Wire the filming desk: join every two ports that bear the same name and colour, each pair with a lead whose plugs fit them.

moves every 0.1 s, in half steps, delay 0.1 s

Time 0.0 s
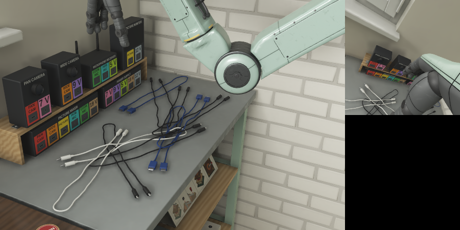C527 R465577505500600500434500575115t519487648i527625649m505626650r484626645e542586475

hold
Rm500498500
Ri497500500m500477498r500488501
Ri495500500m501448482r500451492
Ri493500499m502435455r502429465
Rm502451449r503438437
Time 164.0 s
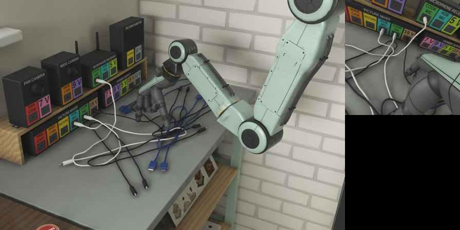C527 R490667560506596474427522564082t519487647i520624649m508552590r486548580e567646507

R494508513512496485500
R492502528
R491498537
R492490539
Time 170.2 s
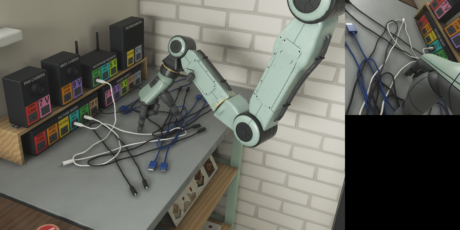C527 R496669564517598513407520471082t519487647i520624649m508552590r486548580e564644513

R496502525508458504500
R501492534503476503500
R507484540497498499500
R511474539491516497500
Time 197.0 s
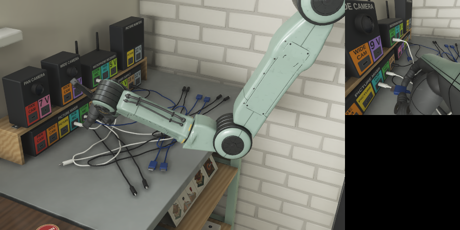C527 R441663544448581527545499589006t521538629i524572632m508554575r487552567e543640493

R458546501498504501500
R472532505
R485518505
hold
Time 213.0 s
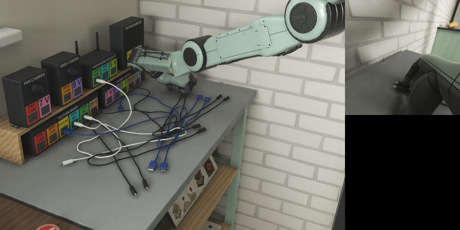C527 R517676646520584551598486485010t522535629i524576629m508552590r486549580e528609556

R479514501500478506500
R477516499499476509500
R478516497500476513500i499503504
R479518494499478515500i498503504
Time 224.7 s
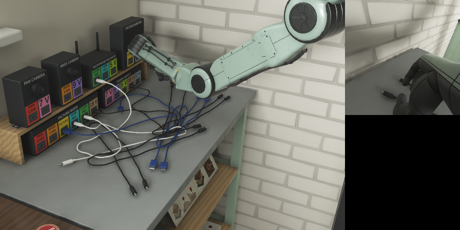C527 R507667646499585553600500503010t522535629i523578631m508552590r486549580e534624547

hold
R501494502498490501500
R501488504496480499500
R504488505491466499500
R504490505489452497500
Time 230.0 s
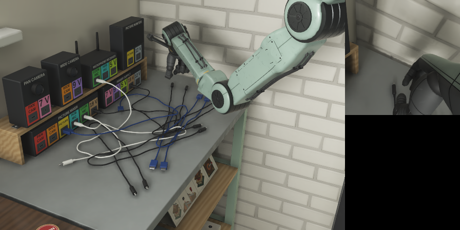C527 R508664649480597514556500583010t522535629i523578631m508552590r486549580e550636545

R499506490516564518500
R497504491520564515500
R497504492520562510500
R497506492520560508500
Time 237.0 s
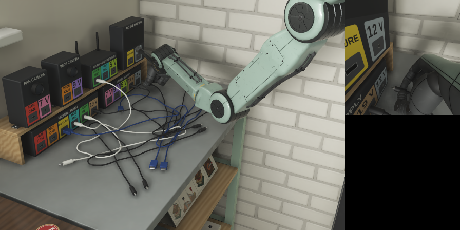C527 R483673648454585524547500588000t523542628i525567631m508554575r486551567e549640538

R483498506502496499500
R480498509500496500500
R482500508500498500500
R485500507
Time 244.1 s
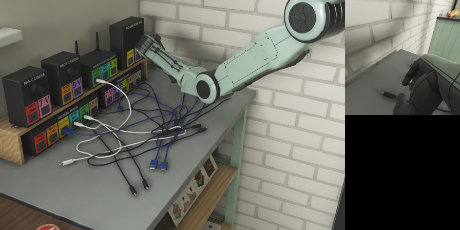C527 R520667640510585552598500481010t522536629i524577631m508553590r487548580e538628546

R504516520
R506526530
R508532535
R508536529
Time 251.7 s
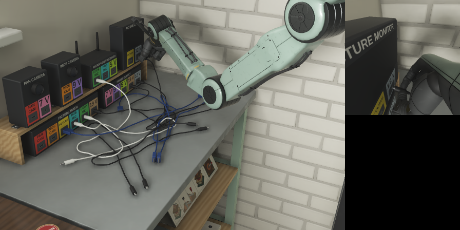C527 R478648652452584526548501588000t522543629i525566631m508553577r486551569e543632545

R493496504500508500500
R489494506500510500500
R484494508500510500500
R482496508502510499500
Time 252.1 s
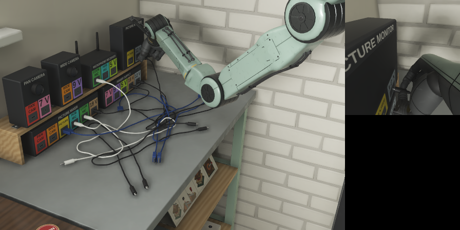C527 R478647653453584528553501585000t521543629i525566632m508554576r486552568e542631546

R478496511
R475496515501504502500
hold
R485500511500500500500
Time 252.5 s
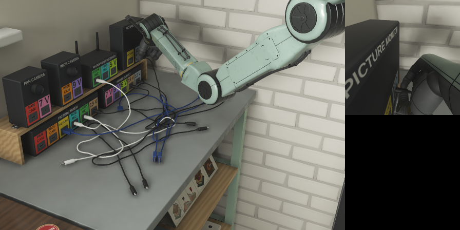C527 R476647654455584530556501583000t519543628i525567632m508554576r486552568e539629546

hold
hold
R492502507
R497502503
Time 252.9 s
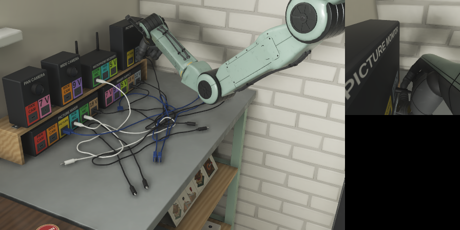C527 R476647654455584530556501583000t519543628i525567632m508554576r486552568e539629546

R499504503
R501504502
hold
hold
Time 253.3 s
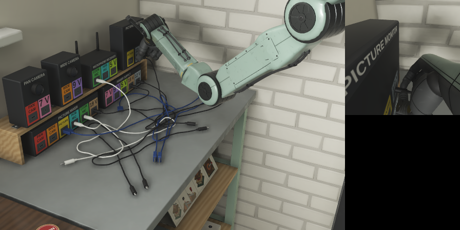C527 R476647653454584530556500583000t520543628i525566632m508554576r486552568e539630546

Rt505522487i504479485
R497502503t502508497i502492496
R495502504t500499500i499500500
Ri500501500
R499504503t500499500
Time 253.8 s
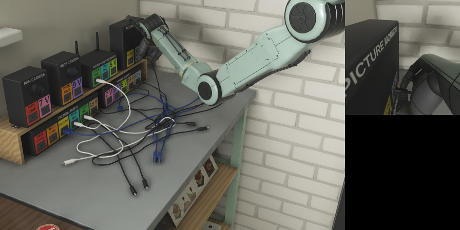C527 R476647654455584530556500583000t519542629i525567632m508554576r486552568e539629546

R506504498t501499500i500502500
R520500491t500497500i499503500
R535494484t501493500i498509499m500499504r500499503
R544478479t502493500m500498508r500499506
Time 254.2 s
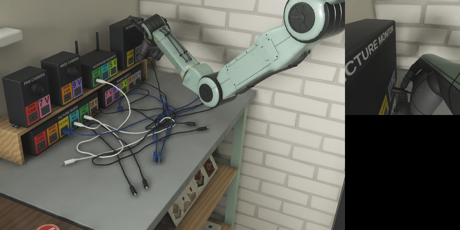C527 R479647652455584530556500583003t520540629i524570632m508554576r486552568e541631545

R545464477t502497500i499504499m500498509r500499506
R538458481t501502500m500499509r500499507
R527462487t501503500i500499500m500500506r500499505
R513478494m500500503r500498505
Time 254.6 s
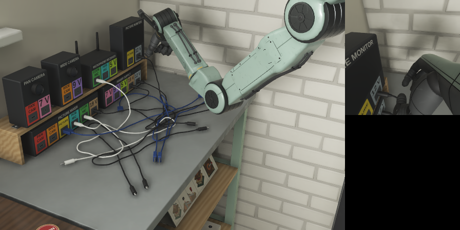C527 R488639648454584531556500583009t521536629i524576631m508552586r486550575e545635543

R504494499m500500502
R500498500r500499502
hold
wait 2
R503498491500496500500t500496500i500504500
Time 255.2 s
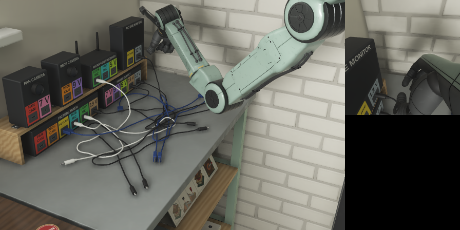C527 R489637647455584530556501583007t522538629i524575631m508552589r486548579e545635543

R508494478499490498500t500492500i499507499
R507498470497478499500t500489500i499510499
R499502466495468497500t500489500i499511500
R496508463495464497500t498489505i498511505
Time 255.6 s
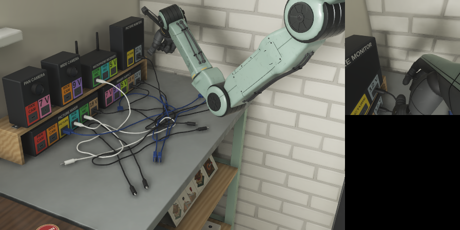C527 R490637643453584526549501587017t522531628i523582630m508552589r486549579e548637542

R493510460494462496500t497489511i497510510
R491512459494460496500t497489516i498511516
R489514460496458495500t499490515i499506514
R489516460496458495500t501489510i500509509
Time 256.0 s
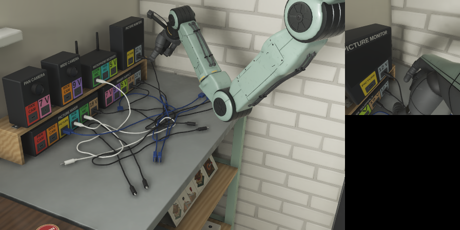C527 R488639634451587508522503598038t520517639i520596641m508552589r486549580e552640540

R489516460496460495500t501490504i500510503
R487518460496460495500t502490501i500513501
R485518461496460495500t502488500i500512500
R485518461496460495500t501487500i500511500
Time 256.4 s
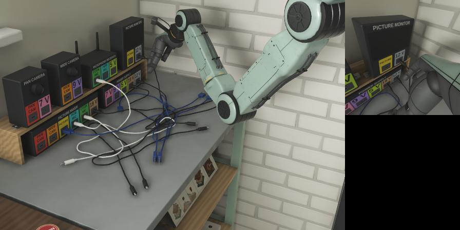C527 R485643624455589491491505599057t520504649i520609650m508552589r486549580e555642539

R485520461498460494500t498488499i500510499
R482520460498460494500t498491499i500508499
R480520460498460494500
R481522462498460494500
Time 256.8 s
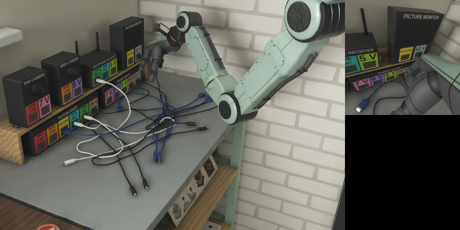C527 R482647614464591477461508592079t520489648i519623649m508552589r486549580e556642539

R481524462500460494500
R479524463501460496500
R477526463501460496500
R477530463500462494500
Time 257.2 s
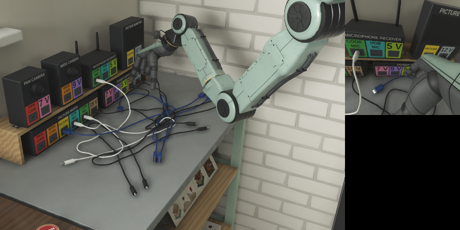C527 R478652606477592468435510576081t520487647i520623649m508552589r486549580e554641540

R474532466503464495500
R474532473503470497500
R476532479501478497500
R481528487
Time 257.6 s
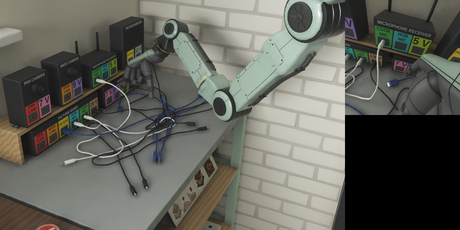C527 R473660598490593465418512556081t520487647i520623649m508552589r486549580e551640540

R486522496500498500500
hold
hold
R500500500
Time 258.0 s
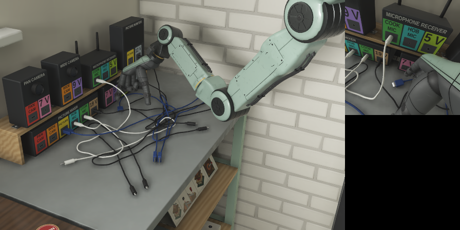C527 R470664597492593465415512551081t520487647i520623649m508552589r486549580e550639540

hold
R500500500
hold
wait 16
R495512504
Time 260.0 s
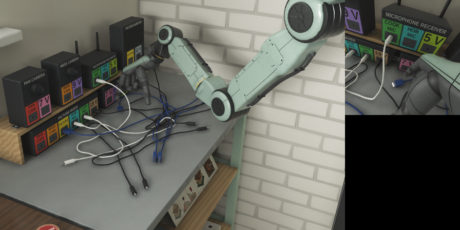C527 R470664597492593465415512552081t520487647i520623649m508552589r486549580e550639540

R489522506
R491528503
R494528502
R498522501
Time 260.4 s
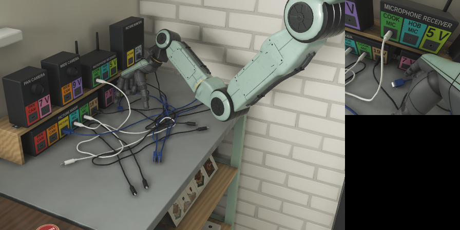C527 R469669598492593464415512552081t520487647i520623649m508552589r486549580e550639540

R500514500
R505506496
R509502495
R512500492
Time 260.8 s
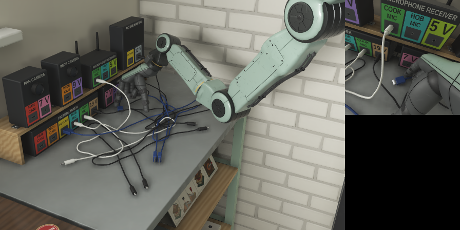C527 R469672597492593465415512552081t520487647i520623649m508552589r486549580e550640539

R515500489i500503499
R519500487i500502499
R520500489
R518500490
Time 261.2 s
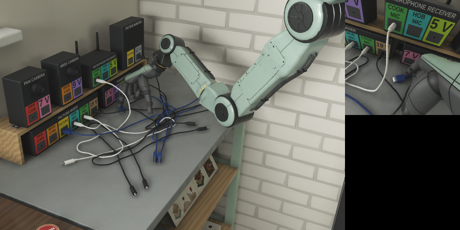C527 R473672595492593465415512552082t520487647i520624649m508552589r486549580e552642537

R515500489i500503499
R514500491
R511500494i500505498
R501496497i500503499
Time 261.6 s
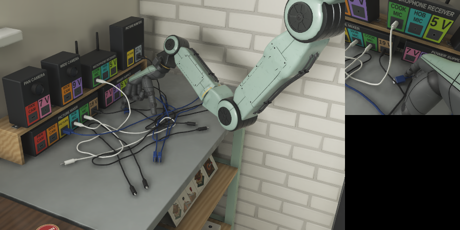C527 R476672593492593465415512552081t520487647i520623649m508552589r486549580e555645534

R496488501
R497476503
R499466504
R511458522
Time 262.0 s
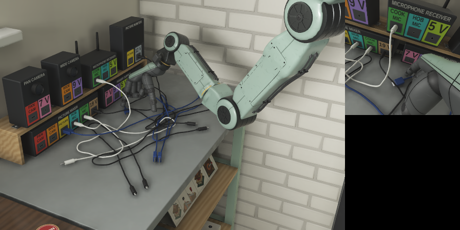C527 R476668593492593465415512552082t520487647i520624649m508552589r486549580e554644535

R524458534
R519474525
R508492510
R500500500
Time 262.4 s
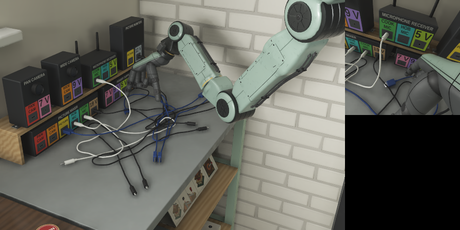C527 R479661598492593465415512552082t520487647i520624649m508552589r486549580e554641540

hold
hold
hold
hold
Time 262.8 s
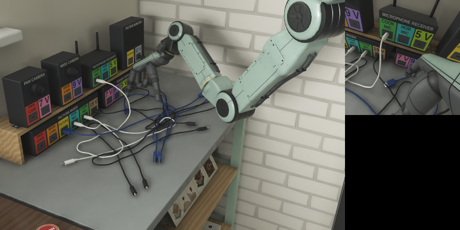C527 R479661598492593465415512552082t520487647i520624649m508552589r486549580e554641540

hold
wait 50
Rt500508502i500497501
Rt500511501i500494501
Rt500514501i500491501
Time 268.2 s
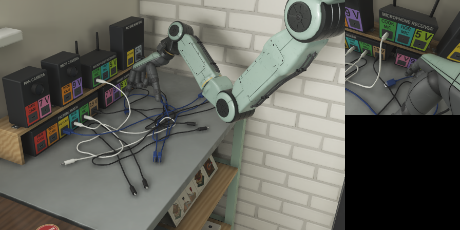C527 R479661598492593465415512552081t520488647i520624649m508552589r486549580e554641540

Rt500512500i500490500
Rt500511500i500490500
Rt500510499i500490500
Rt500510494i500489498
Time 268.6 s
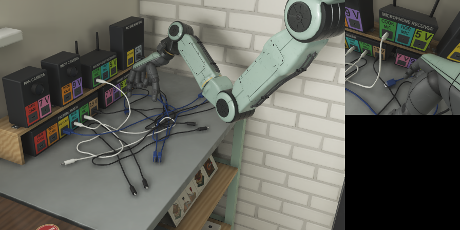C527 R479661598492593465415512552058t520504649i520611650m508552589r486549580e554641540

Rt501512486i500489492
Rt502511482i501489487
Rt501506488i502490483
Rt501505493i502491488
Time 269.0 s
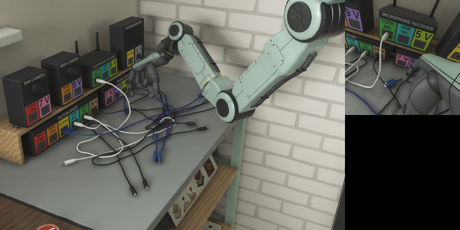C527 R479661598492593465415512552035t521520636i520596643m508552589r486549580e554641540

Rt500507497i501491493
Rt500505498i500497498
Rt500504499i500497500
Rt500505500i500496500
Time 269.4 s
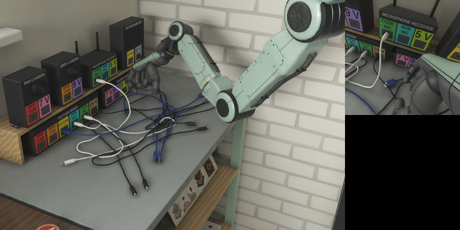C527 R479661598492593465415512552023t522527629i522585630m508552589r486549580e554641540

Rt500501500i501493499m500500499r500500499
Rt500498500i500499500m500501500r500500501
Rt501500500i500499500
Rt501504499i501497499r501500500
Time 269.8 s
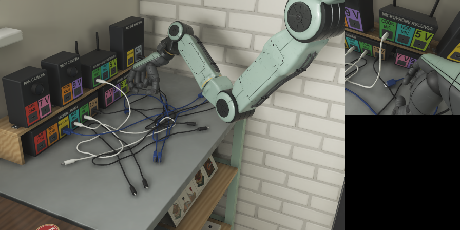C527 R479661598492593465415512552018t522529629i523580630m508552589r486549579e554641540

Rt501513496i502487495m500500497r500500497
R498500501500498500500t500501500i500501501m500500501r500500499
R495502497503492501500t500498501i499505502r500500501
R491504497505486503500m500500502r500500502
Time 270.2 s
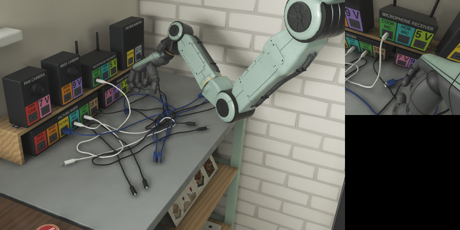C527 R479661598492593465415512551008t523536627i524573628m508553588r487549578e554641540

R488506496505484503500
R488504496503484503500
R490504495503484503500
R490504495505486503500
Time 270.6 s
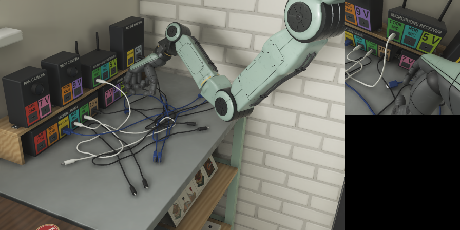C527 R477662597494594467410509542017t523531629i523582631m508553590r487549580e553640541

R490504495505486503500
R490506495503484503500
R491506497503484503500
R491504497505486503500
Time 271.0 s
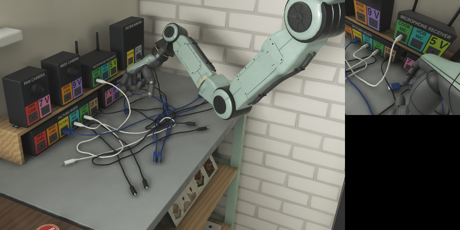C527 R475664596496595469405506531017t523531629i523582631m508553590r487549580e551639542

R491504497505486503500
R490504495506484504500
R490504495506484504500
R490504495503486503500
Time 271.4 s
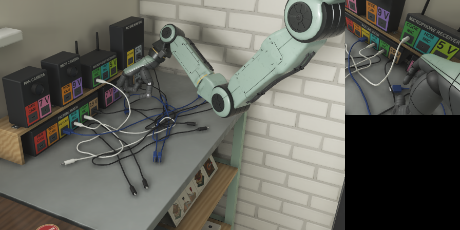C527 R473665596497596473402503519017t523531629i523582631m508553590r487549580e550638543

R491504497503486503500
R492504496503486503500
R495502497503492501500
hold
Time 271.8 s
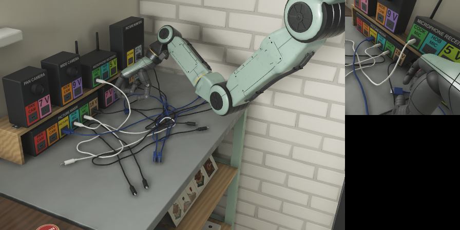C527 R471666595498597475400500508017t523531629i523582631m508553590r487549580e549636544

hold
R497500499504492499500
R496504499506484500500
R493508498511476501500
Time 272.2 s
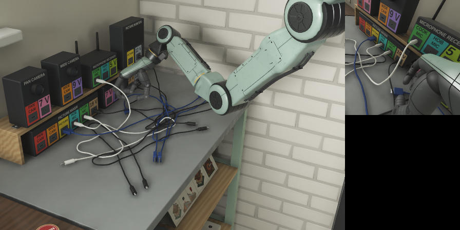C527 R470666595499597477400500505017t523531629i523582631m508553590r487549580e548636544

R491512499513468500500
R487516498515464501500
R485522499514466504500
R484532497509476503500
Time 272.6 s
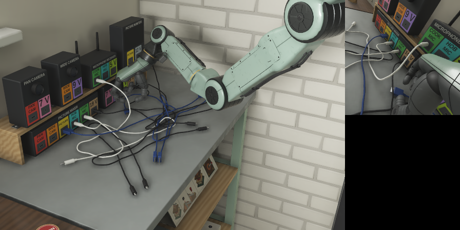C527 R468668595502599486402500482017t523531629i523582631m508553590r487549580e545633546

R487534498504488501500
R493532498503496501500
R498528501
R500522500
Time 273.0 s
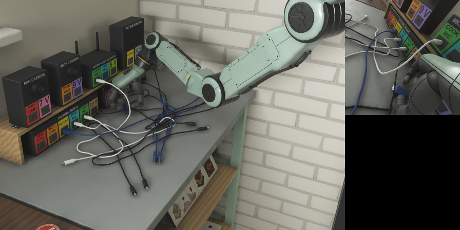C527 R465676595503600491404500470017t523531629i523582631m508553590r487549580e543631546

R500512500
R500506500
Rt499501500
hold
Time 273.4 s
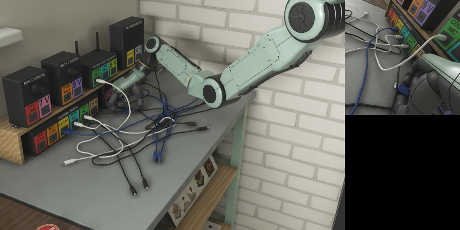C527 R465678595502600491404499471017t523531629i523582630m508553590r487549580e543632546

hold
Rt499504500i500497500
Rt500505500i501495500
hold
Ri500495500
Ri500496500
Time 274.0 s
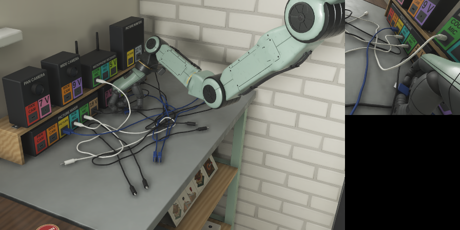C527 R466678595502600492404500471012t522534629i524577630m508553590r487549580e543632546

Rt500502500i500496500
Rt500503500i501496500
Rt500504500i501496500
Rt500502499i500497499r500500499
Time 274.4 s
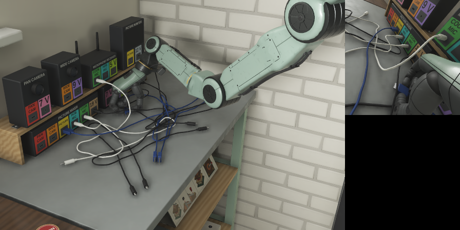C527 R466678595502600492404500471008t522536628i524573630m508553590r487549580e543632546

Rt501508497i501492497m500500497r500500497
Rt501514494i502487493m500499496r500500496
Rt502515494i503486493
R502502499499504498500m500500496r500500496
